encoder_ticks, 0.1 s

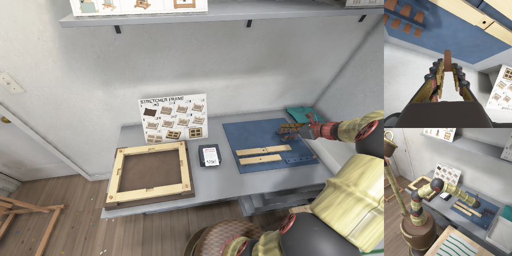R joints 47 12 31 87 62 51 54, 609 -340 981, 67 29 -68, -54 83 -17, 19. Torso joints 125. Base. Camera 54 186 1615, 66 0 -75, -1 -100 0
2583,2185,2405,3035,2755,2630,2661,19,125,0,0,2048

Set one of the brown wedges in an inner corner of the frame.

2517,2135,2393,3083,2640,2613,2682,0,125,0,0,2048
